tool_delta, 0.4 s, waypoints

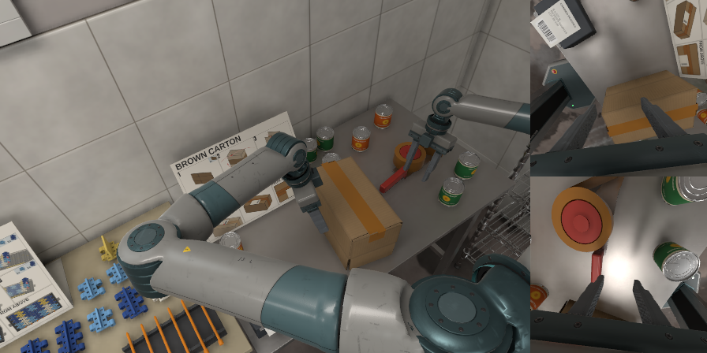R 405 985 821, -20 96 -17, 65 0 -76, 60. L 53 816 564, 26 96 5, -21 0 98, 90. Base. Camera 1077, -8 76 65, 99 10 0

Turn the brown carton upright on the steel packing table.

R443482484488508515500 L500539531513509492476 B499500500
